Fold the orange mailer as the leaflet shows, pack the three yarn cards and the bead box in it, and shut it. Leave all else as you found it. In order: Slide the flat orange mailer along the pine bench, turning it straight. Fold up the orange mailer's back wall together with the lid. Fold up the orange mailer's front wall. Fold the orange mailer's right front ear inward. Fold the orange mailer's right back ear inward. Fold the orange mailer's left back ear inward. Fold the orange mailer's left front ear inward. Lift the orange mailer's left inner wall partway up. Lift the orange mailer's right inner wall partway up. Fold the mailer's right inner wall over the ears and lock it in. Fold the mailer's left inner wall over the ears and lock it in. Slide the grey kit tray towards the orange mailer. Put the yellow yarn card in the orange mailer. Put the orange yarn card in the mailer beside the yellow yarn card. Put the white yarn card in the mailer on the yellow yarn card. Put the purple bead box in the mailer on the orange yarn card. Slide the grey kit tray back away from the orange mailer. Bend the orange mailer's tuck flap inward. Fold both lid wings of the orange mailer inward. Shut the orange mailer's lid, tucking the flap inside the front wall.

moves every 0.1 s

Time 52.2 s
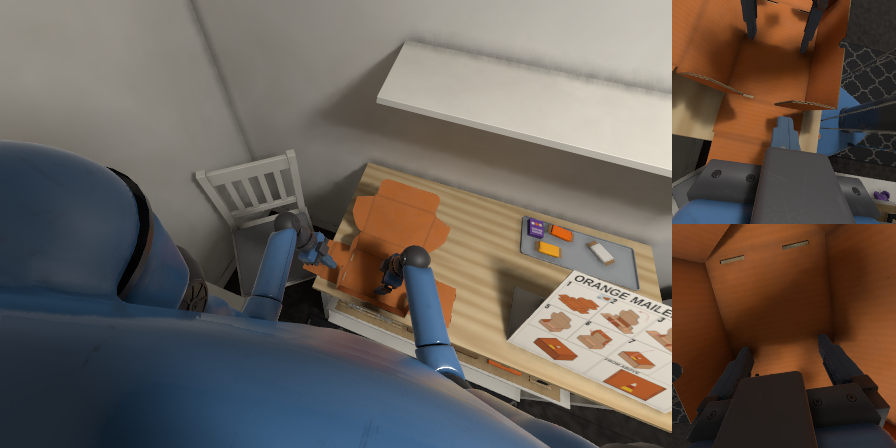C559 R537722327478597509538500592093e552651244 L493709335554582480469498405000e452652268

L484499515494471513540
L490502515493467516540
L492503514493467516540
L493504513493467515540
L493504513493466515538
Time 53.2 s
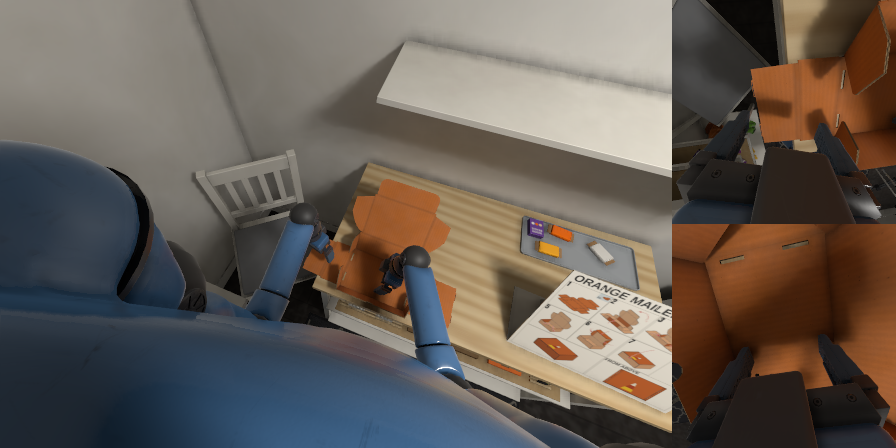C559 R537722327478597509538500592093e552651244 L482711347512599500579490439094e453652272

L498531506497488506500
L501528502499495502500
L504519501
L508511498
L510505497500500500500
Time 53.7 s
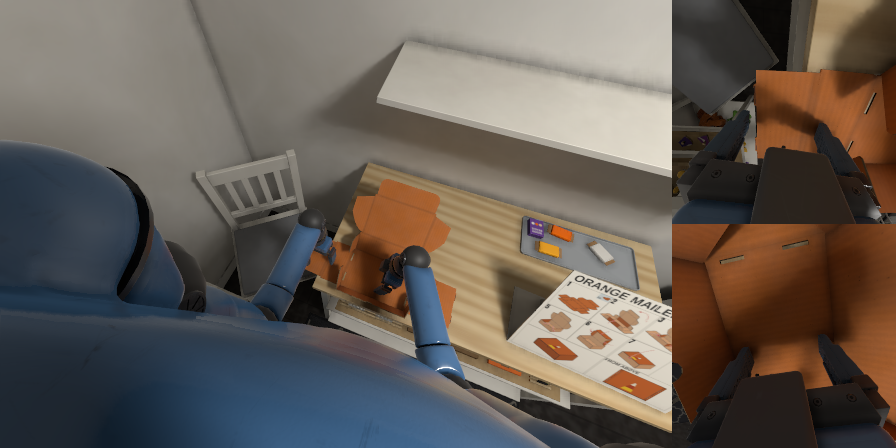C559 R537722327478597509538500592093e552651244 L483723348505600498589495454094e454651276

L508502498
L505501500
hold
hold
L503500500500500499500
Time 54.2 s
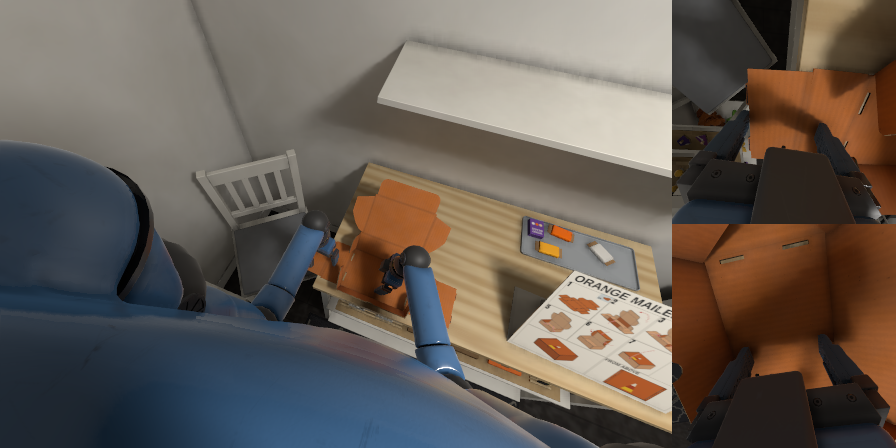C559 R537722327479597509538500592093e553651244 L485723347504600498589495454094e455651275

L504499499502500498500
L504499499510500494500
L505498499518500489500
L505497499525500485500
L506495500528498484500
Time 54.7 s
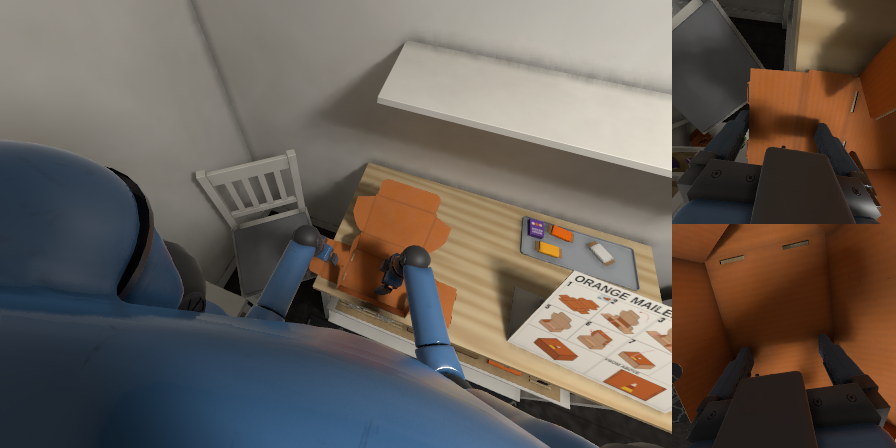C559 R537722327479597509538500592094e553651244 L485721348517596524589496454094e449651260

L507491502522491488500
L508488504513486492500
L508484503505488495500
L509479501499493496500
L512475498497497495500
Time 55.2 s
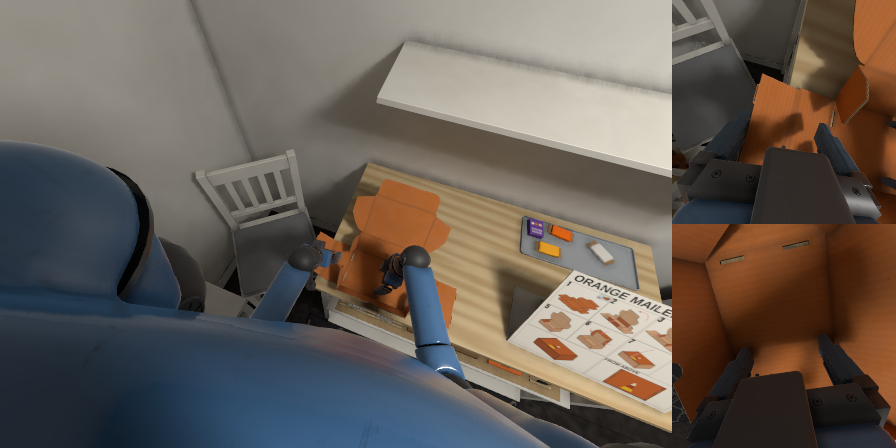C559 R537722327478597509538500593094e553651244 L488712349522585549595493469094e443649249

L516471496498499494495
L522468493499500495500
L528467490499500497466
L530472489
L530478489500500499460
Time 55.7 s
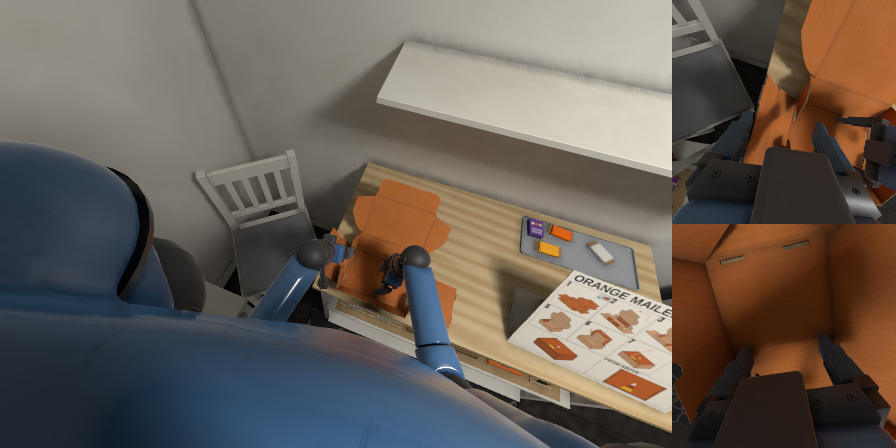C559 R537722327478597509538500592094e552651244 L500695344526584547595487471078e439648251

L533487487500501499460
L536495486499501499471
L538502486
L534507488
L507503499500500500500
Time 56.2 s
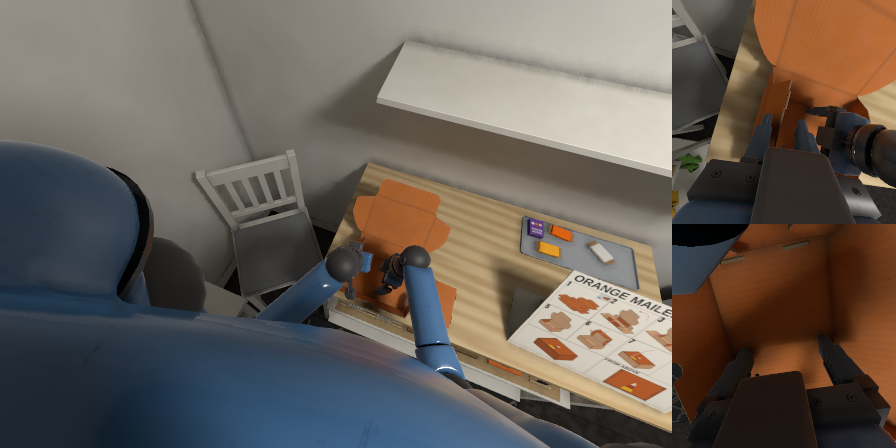C559 R537722327478597509538500592094e552651244 L516691336527584547594486470035e439650260

L478499511
L458502519
L450508523
L450516523
L455521521
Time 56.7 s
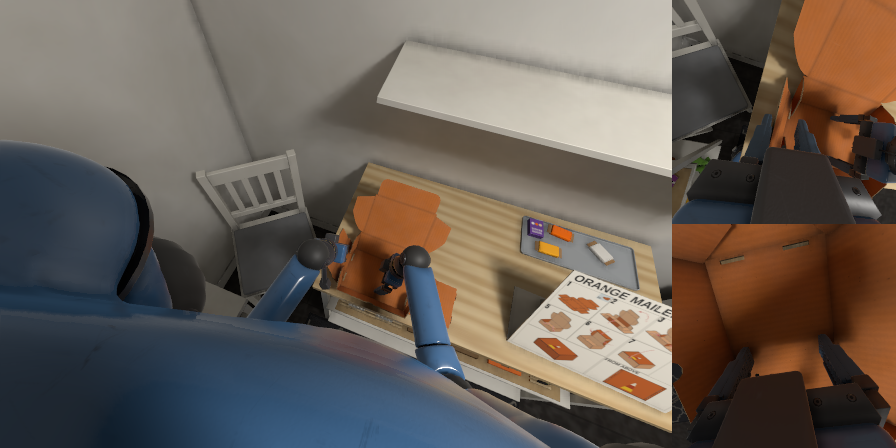C559 R537722327478597509538500592094e553651244 L497694344527584547594486470035e440648249

L467516516
L480507511
L491503506
hold
hold
L500502502
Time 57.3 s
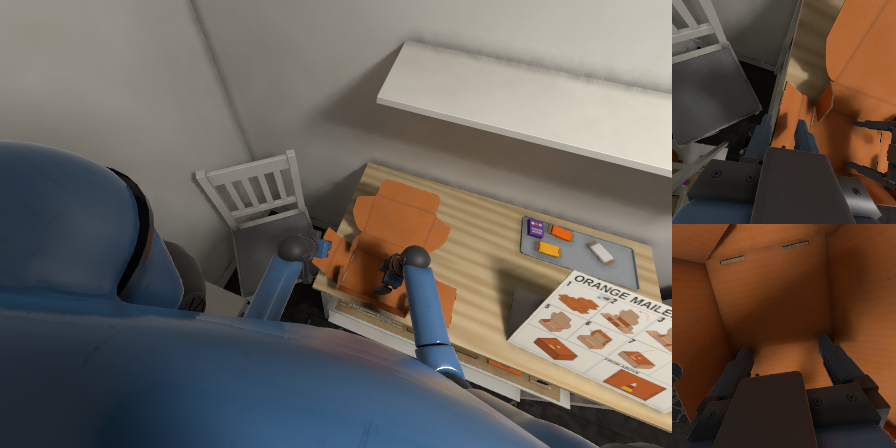C559 R537722327478597509538500592094e552651244 L487697348527584547594486470035e444648246

R499510500 L501500502500501500540
R500497499 L504491501500506501540
R501481499 L507482499499512503540
R503462500 L512484495499521506540
R505453497500501500500 L517493491500530507540
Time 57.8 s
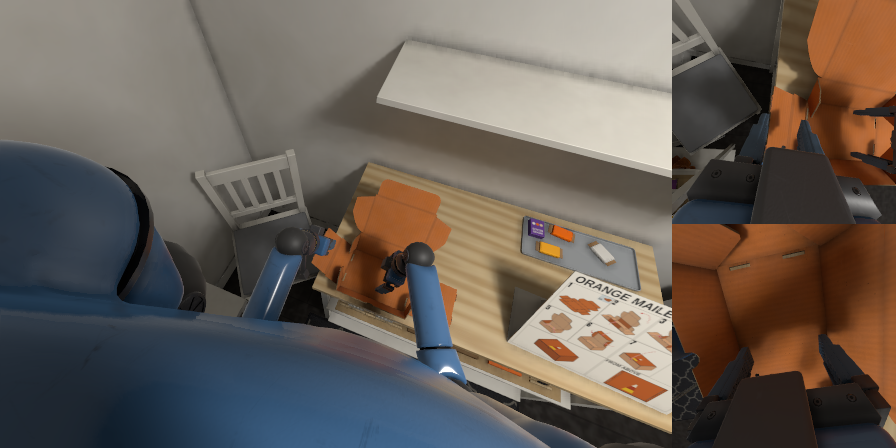C559 R537713326478597509538500592094e552651241 L490691346531586541588490453050e444649247

R512455494499506500500 L519498490500533507540
R522461491498513500500 L519500491500534508530
R533476487496521500500 L519500492500534508500
R541492484495527499500 L519500492499534508500
R545499483494530498500 L519500492499533508500
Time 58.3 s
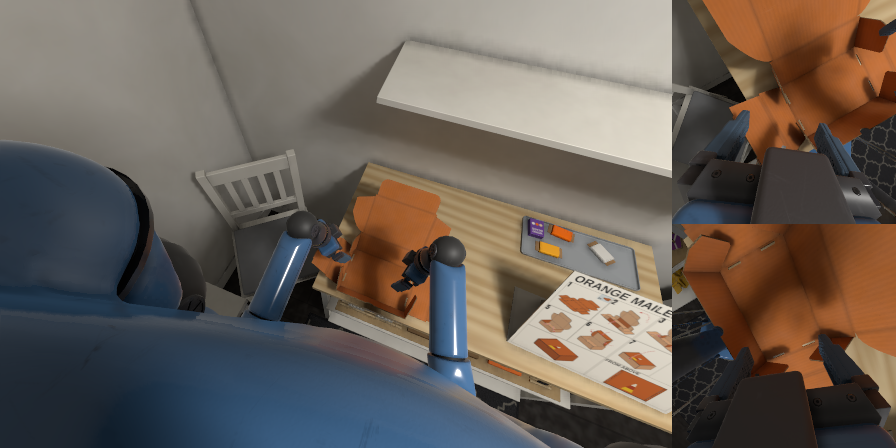C559 R551696321481598510563504577094e553651236 L500690342537591518543500410094e448651259

R545501482494531498500 L519500491500533507500
R543502483494531499500 L519501490500533507500
R541504483494531499500 L521502490500533508500
R535510484494531498500 L526507489500533508500
R529517486494530498500 L531514487500531507500
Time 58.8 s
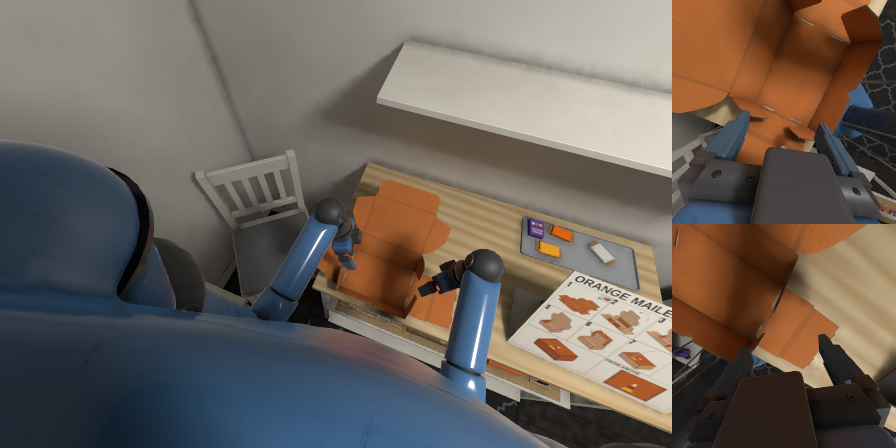C559 R572696313488599508594508534094e554652233 L511690337529596498487502401094e454651273

R524522488494530498500 L535525485499520504500
R520526488494530498500 L535536485499508502500
R516531489495528498500 L528546488
R512534491496524499500 L518550492
R507533495498514499500 L510545495
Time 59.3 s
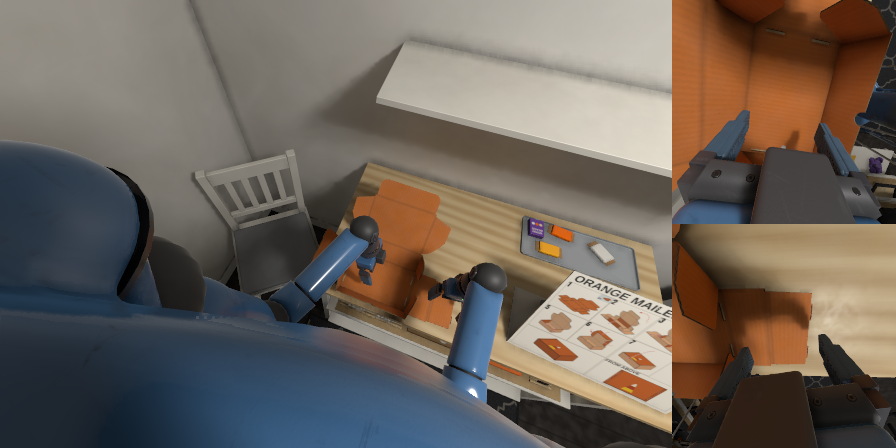C559 R583712306494600502596506475094e553652232 L528710330521597490462499408094e460651278

R502530499499505499500 L506538498501499499500
R499524500 L503531499
R497517501 L500524500
R493510503 L499514501
R490505505
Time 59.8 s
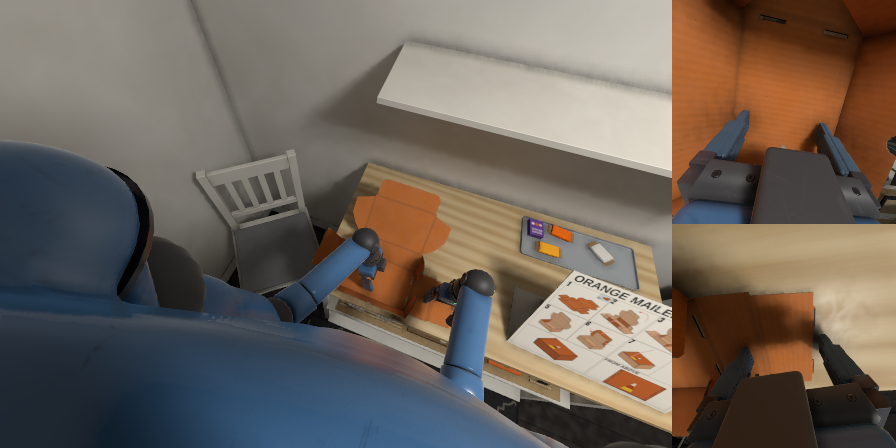C559 R583723307495600501595505470094e555652235 L530722330522597491462500408094e463650280

R492502505
R496502504 L499514500
hold
R497501504
hold
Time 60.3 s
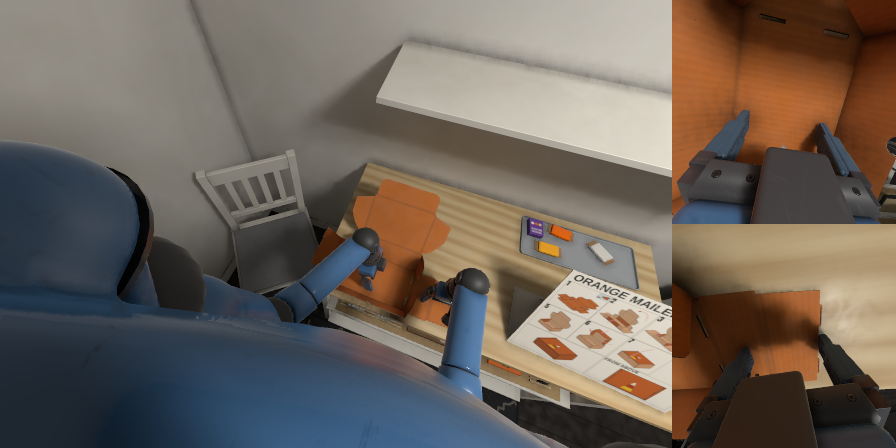C559 R581723307496600501595504470094e554652234 L530722330521597491462500407094e462650280

hold
R497500503501499502500
R497499503504499501500
R496498504512500498500
R496497504521500495500
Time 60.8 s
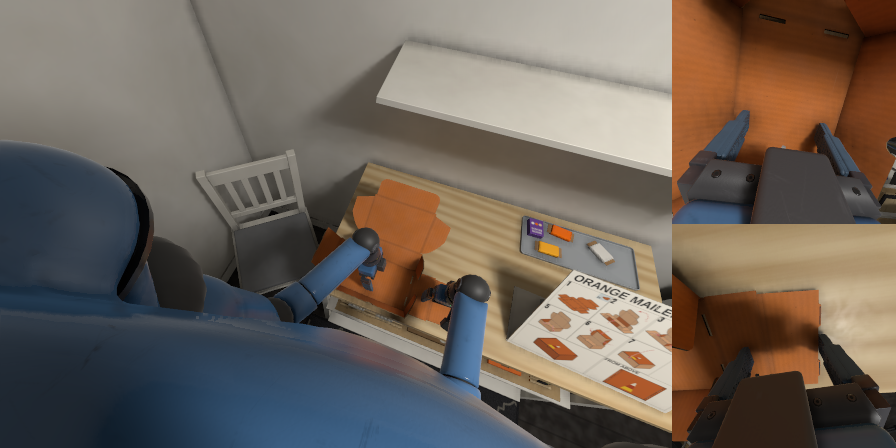C559 R581722307500599513595504469094e552652230 L530722330521597491462500407094e462650280

R495496504529500492500
R495495505531502491500
R496491507523509493500
R497487509514514497500
R496483509507512501500
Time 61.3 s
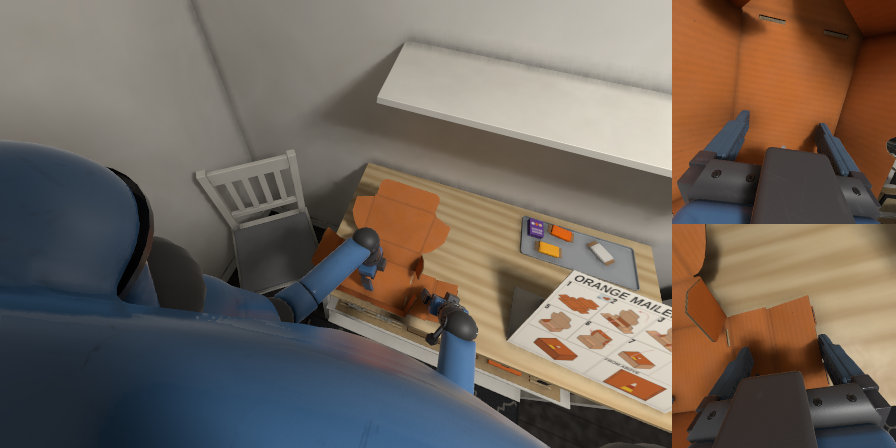C559 R581716310518585550591505458094e545648208 L530722330521597491462500408094e463650280

R494479508503507504500
R490474508502503505500
R485471509503501505495
R479468511502500504500
R474468513501500503466
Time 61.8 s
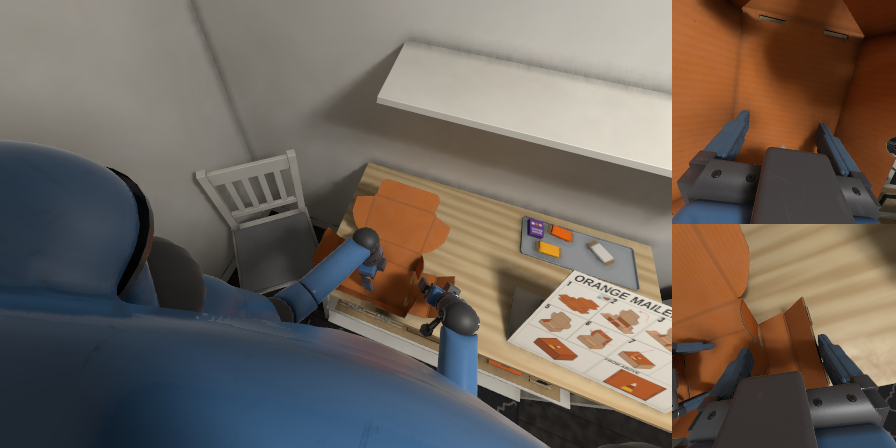C559 R573700313515584552588512454086e547648205 L530722330521597491462500408094e463650280

R471471514
R470478515501499502460
R468486516501499501471
R466494516
R464502518500500501500
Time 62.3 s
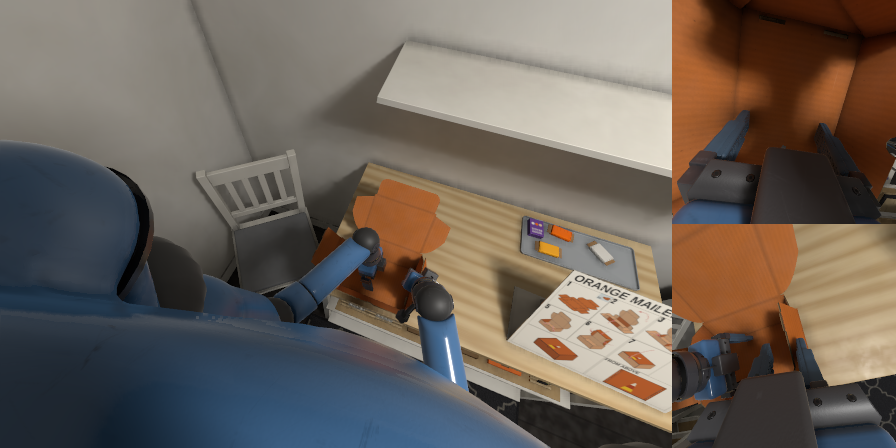C559 R555690320514584553588514454035e555649209 L530722330521597491462500408094e463650280

R467507516
R494503505
R524499492
R544502483
R551509480
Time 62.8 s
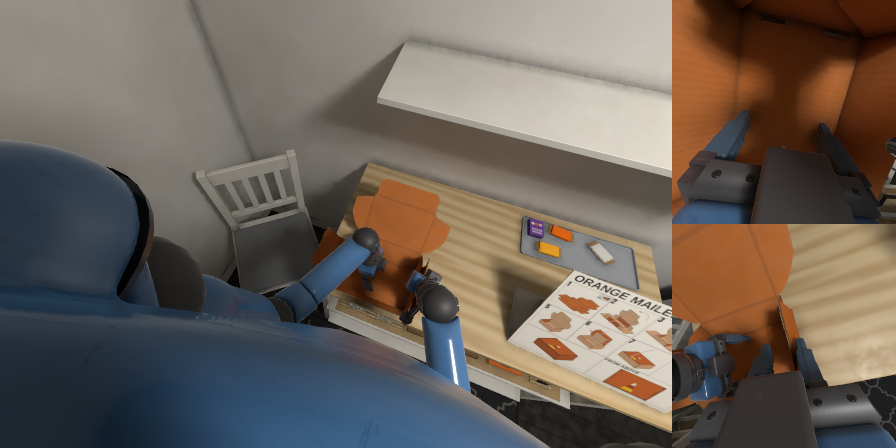C559 R562691317513584553588514454035e554649208 L530722330522597491462500408094e463650280

R551516481
R546521483
R535516488
R522508493
R511503497
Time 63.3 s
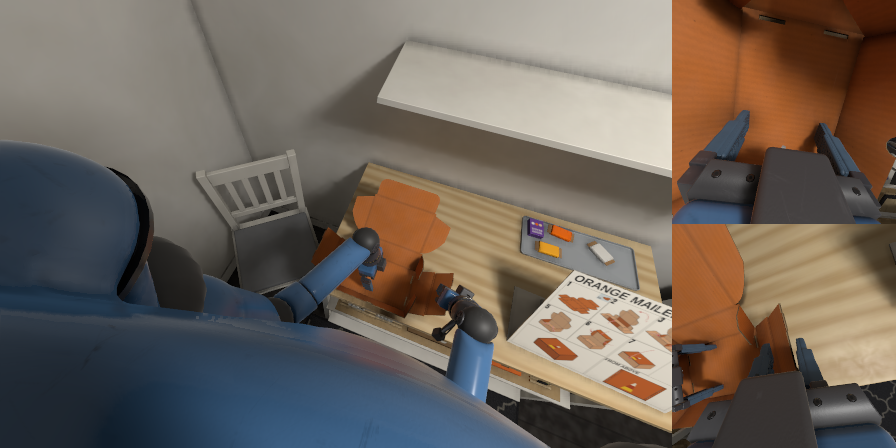C559 R580697310513584553588515455035e543647205 L530722330522597491462500408094e463650280

hold
R502502502
hold
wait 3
R502503503
hold
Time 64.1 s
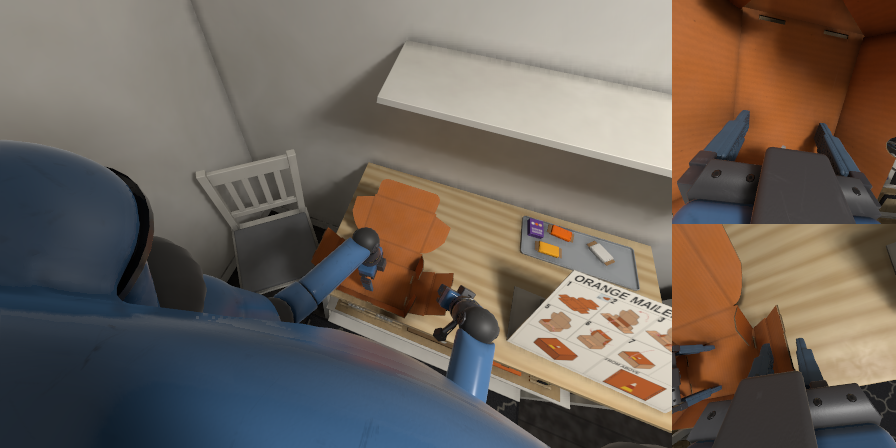C559 R581697310514584553588514454035e543647205 L530722330522597491462500408094e463650280

hold
R501503502
hold
R504500501498499503511 L499505500
R510493498496496511500 L497487501
R516491495493492519500 L491466505500500500500
R521496491490488526500 L483452510501500503500
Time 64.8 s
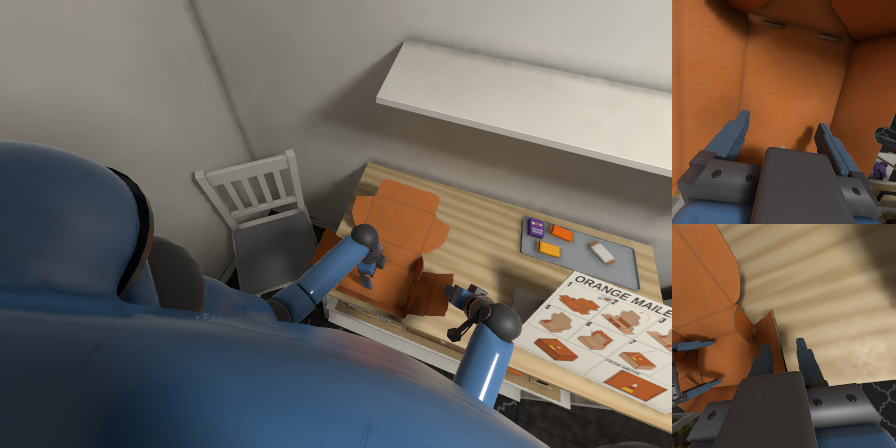C559 R584695308497588548587525458042e541649213 L528714330521597491462500408094e460651277

R523506489489486530500 L473453515502500507500
R523516489490486530500 L465460522504500510500
R515525493492490523500 L462473524504500509500
R500531500496495511500 L463491521502499506500
R490527503 L469506514
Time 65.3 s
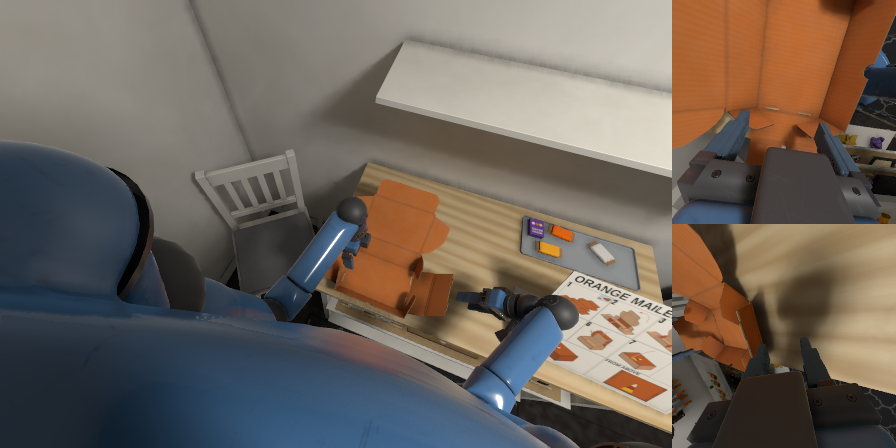C559 R591704304451582530577556469046e558651235 L510697340509600496462500407094e458651278

R491514501499500500500 L482514506500500501500
L494515501
L500512499
L501508498
L500505498
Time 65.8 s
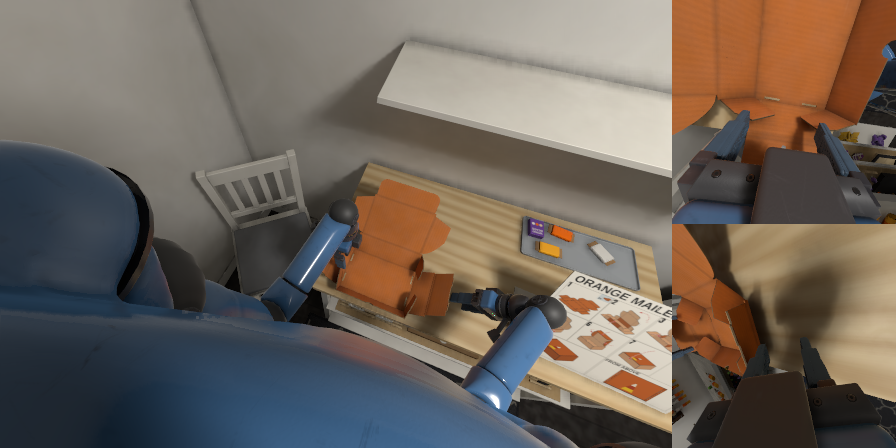C559 R590707305451582529577556469046e559651236 L506702342508600496462499407094e458651278

R499502502 L499505497
R493502503 L499507498
R489499505 L500509498500500500481
R488494506 L502510497
R489490506 L504512496498500501462
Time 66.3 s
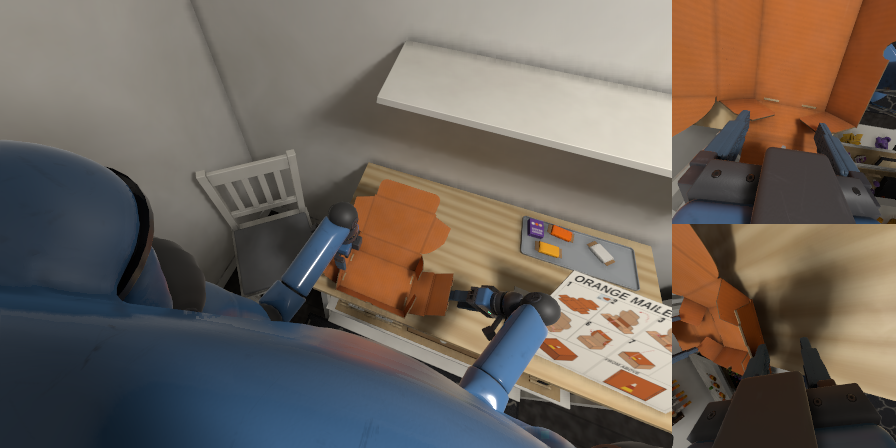C559 R587707306451583529577556469046e558651235 L507703342509600499462502407093e457651276

R488490507 L504514495
R487491507500500500500 L503516495498500501460
R487492507 L502517496498500501469
R490495506 L501517496498500501465
L499516496
